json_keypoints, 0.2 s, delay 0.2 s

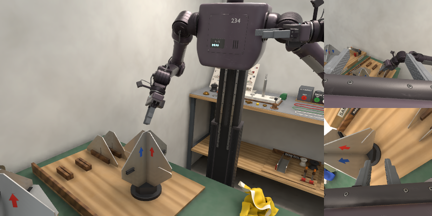R 388 -226 241, 57 -1 -82, -62 -66 -42, 26. L 334 178 617, 32 -94 -7, -94 -33 3, 110. Base. Camera 1195 292 634, -83 -46 -33, -49 87 2
{"right": {"points": [319.4, -224.6, 339.2, 402.2, -210.8, 250.4, 373.8, -241.1, 231.0]}, "left": {"points": [294.6, 290.9, 625.3, 272.1, 156.5, 618.9, 394.9, 198.9, 615.3]}, "base": [0.0, 0.0, 0.000]}

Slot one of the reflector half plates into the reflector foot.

{"right": {"points": [319.2, -229.5, 338.6, 401.9, -215.7, 249.8, 373.5, -246.0, 230.4]}, "left": {"points": [294.4, 285.3, 626.7, 271.9, 150.9, 619.8, 394.7, 193.4, 616.4]}, "base": [-11.0, -63.1, -0.209]}
